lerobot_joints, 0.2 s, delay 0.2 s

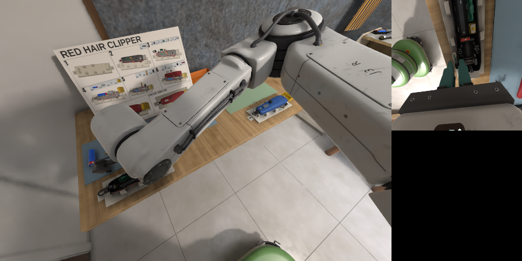R joints 26 91 -104 133 80 -79 -163, 679 209 892, 0 0 -100, 100 2 0, 14. Torso joints 389. Base. Head -28 54. Camera 507 161 1300, 51 -27 -81, -47 -88 0
{"j1.pos": 25.8, "j2.pos": 90.7, "j3.pos": -104.5, "j4.pos": 132.8, "j5.pos": 80.4, "j6.pos": -78.9, "j7.pos": -163.1, "grip.pos": 15, "t1.pos": 389.1, "forward.pos": 0.0, "left.pos": 0.0, "turn_left.pos": 0.0, "pan.pos": -28.0, "tilt.pos": 54.4}

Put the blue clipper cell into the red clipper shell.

{"j1.pos": 23.1, "j2.pos": 91.9, "j3.pos": -99.9, "j4.pos": 128.5, "j5.pos": 85.2, "j6.pos": -80.9, "j7.pos": -136.3, "grip.pos": 33, "t1.pos": 391.2, "forward.pos": 0.0, "left.pos": 0.0, "turn_left.pos": 0.0, "pan.pos": -28.0, "tilt.pos": 54.4}
